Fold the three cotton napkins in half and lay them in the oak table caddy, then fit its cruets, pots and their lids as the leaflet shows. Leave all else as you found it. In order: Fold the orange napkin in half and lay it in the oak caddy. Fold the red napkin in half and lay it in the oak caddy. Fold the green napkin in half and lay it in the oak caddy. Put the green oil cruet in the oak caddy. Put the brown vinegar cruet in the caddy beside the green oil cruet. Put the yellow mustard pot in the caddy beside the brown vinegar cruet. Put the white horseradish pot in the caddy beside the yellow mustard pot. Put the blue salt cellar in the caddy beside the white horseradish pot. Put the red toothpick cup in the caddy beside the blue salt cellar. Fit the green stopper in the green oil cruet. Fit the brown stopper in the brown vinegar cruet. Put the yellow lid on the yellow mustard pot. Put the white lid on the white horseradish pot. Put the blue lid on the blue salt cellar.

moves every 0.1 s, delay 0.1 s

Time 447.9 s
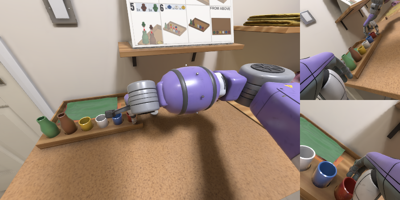C536 R479577331492598517467481593057t515511625i524583625m506583626r490540566e567531310 L386568265516594530457534417051t515486624i521420625m504420625r487419622e390531163 E483536

R508484502501501499500m500501500
R514488505500502499500t501501500i500499500m500499500
R523492510500503499500t501506500i500497500m500497500r500500499
R531494514500504500500t500502500i500498500m500498500r499500500
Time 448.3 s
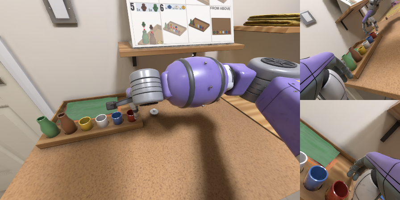C536 R483571332494598518468481593061t515509625i524584625m506584625r490540566e570528309 L386568265516594531457534417051t515486624i521420625m504420625r487419622e390531163 E483536

R534497515500504500500t500502500i500498500m500498500r499500500
R534499515500504500500t500507499i499496500m500496499r500500499
R532501516500504500500t500501500i500499500m500499500r501500500
R530502516499504500500t500506500i500496500m500496500r501500499
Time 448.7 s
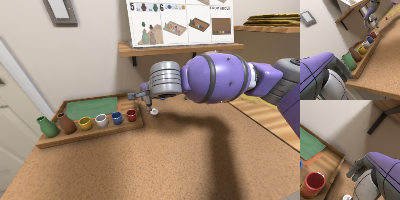C536 R497569338495598519473481594053t515513624i524581625m506581625r489540566e582528304 L386568265516594531457534417051t515486624i521420625m504420625r487419622e390531163 E483536

R530502517499504500500t500499500i500498500m500499500r500500501
R530503517500504500500t500503500m500498500
R529503517500504500500t500499500i500499500m500499500
R529504519500504500500t500501500i500498500m500498500e516499488
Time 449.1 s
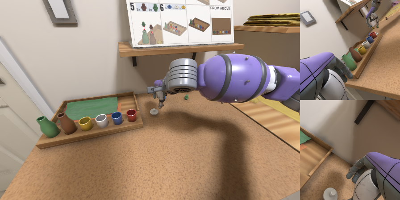C536 R509570346496598518479481596047t515516624i524578625m506579625r490540566e592529299 L386568265516594531457534417051t515486624i521420625m504420625r487419622e390531163 E483536

R528505519500503500500t500503500
R528505519500503500500t500502500i500498500m500498500
R528505519499503499500t500503500i500498500
R528505520499504499500t500507499i500496499m500496499r500500498
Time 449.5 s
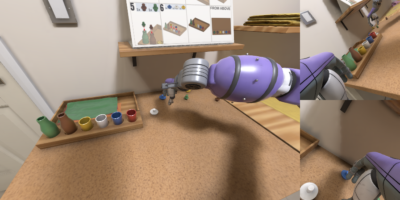C536 R522572354497598518484482597043t515518624i524576625m506577625r490540566e598530294 L386568265516594531457534417051t515486624i521420625m504420625r487419622e390531163 E483536

R527505520500504500500t500501500i500499500m500499500r501500500
R527505519500503500500t500505500i500497500m500497500r500500499
R528505522500503500500t500498501i500499501m500499501r500500501
R529505524499504500500t500502500i500499500m500499500
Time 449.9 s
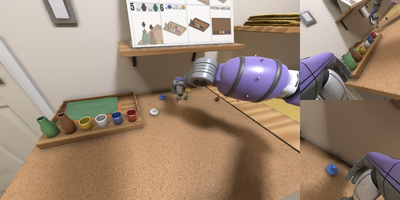C536 R533574362498599517489483598037t515522624i524574625m506574625r490540565e602531291 L386568265516594531457534417051t515486624i521420625m504420625r487419622e390531163 E483536

R529505525499504500500t500507498i500496499m500496499r500500499
R527506524499503500500t500501500i500497500m500497500r500500501
R524508522499503500500t500502500i500498500m500499500r500499500
R519510517498502500500t500498501m500499501r500500501
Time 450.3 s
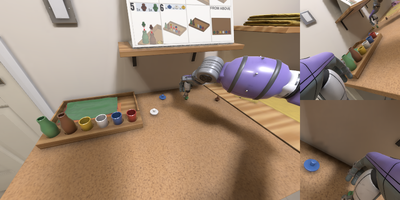C536 R545577373499599515493485599029t515527623i524570625m506571625r490540565e603532290 L386568265516594531457534417051t515486624i521420625m504420625r487419622e390531163 E483536

R514513512498501500500t500501500i500499500m500499500e498499502
R509516508498501500500t500506499i500497500m500496499r500501498
R504512504498500500500t500501500i500499500m500499500r500501500
R501509502t500499500m500499500r500500501
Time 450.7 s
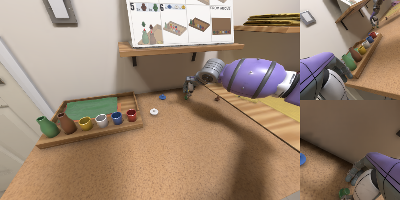C536 R552582379499599512496488599028t515526624i524569625m506569625r490540566e602532291 L386568265516594531457534417051t515486624i521420625m504420625r487419622e390531163 E483536

R501505501r500499501
hold
hold
hold
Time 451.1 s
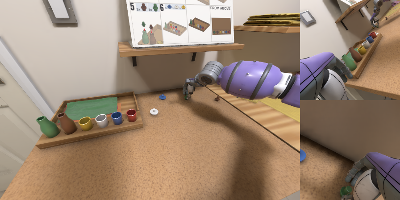C536 R552584379499599511495489599028t515526624i524569625m506568625r490540566e602533291 L386568265516594531457534417051t515486624i521420625m504420625r487419622e390531163 E483536

R500499499
R501499499t500505499i500498499m500498499r500501499
Rt500501500i500498500m500498500r500501500
Rt500504500i500496500m500496500
Rt500502501m500496501r500500501
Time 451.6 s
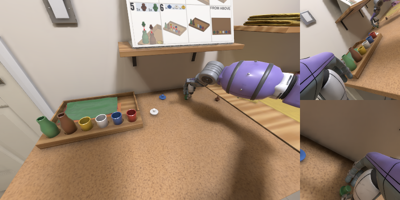C536 R552584379499599511495489599024t515528624i524567625m506567625r490541565e602533291 L386568265516594531457534417051t515486624i521420625m504420625r487419622e390531163 E483536

Ri500496500m500496500
Rt500503500i500496500m500495500
Rt500504500i500496500m500495500
Rt500505500i500496500m500495500
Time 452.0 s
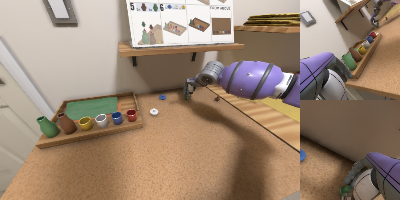C536 R552584379499599511495489599017t515530624i524563625m506562625r490541566e602533291 L386568265516594531457534417051t515486624i521420625m504420625r487419622e390531163 E483536

Ri500496500m500495500
Rt500504500i500496500m500495500
Rt499500500i500495500m500495500
Rt500503499i500499500m500499499
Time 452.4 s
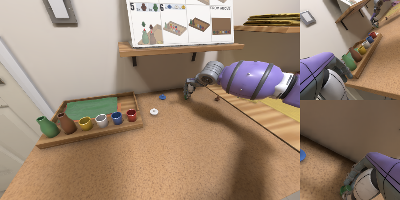C536 R552584379499599511495489599009t515534625i524559625m506556626r490541566e602533291 L386568265516594531457534417051t515486624i521420625m504420625r487419622e390531163 E483536

Rt501509497i499498499m500498498r500500498
Rt501515495i499497498m500497497r500500497
Ri499495498m500495498
Ri499493498r500500497
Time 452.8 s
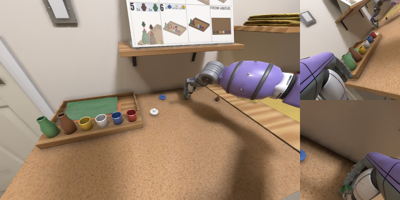C536 R552584379499599511495489599006t515536624i524558625m506556625r490541565e602533291 L386568265516594531457534417051t515486624i521420625m504420625r487419622e390531163 E483536

Rm500494498r500500497
hold
Rr500500497
hold
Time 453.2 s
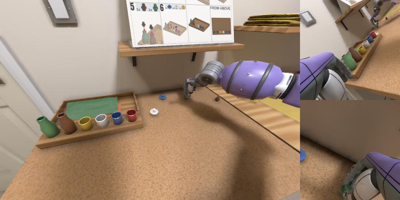C536 R552584379499599511495489599006t515536624i524558626m507555625r490541561e602533291 L386568265516594531457534417051t515486624i521420625m504420625r487419622e390531163 E483536

R500498499
R500495498t501512496r500501497
R499492496
R498491493
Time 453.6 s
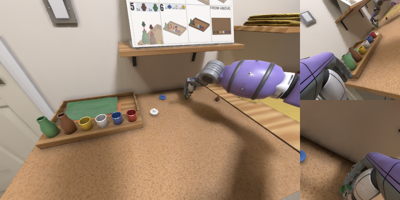C536 R552583378499599511495489599006t515536624i524558626m507555625r490541558e602533291 L386568265516594531457534417051t515486624i521420625m504420625r487419622e390531163 E483536

R497489489r500501499
R496487486500499500500
R494488484499498500500
R492489482499497500500
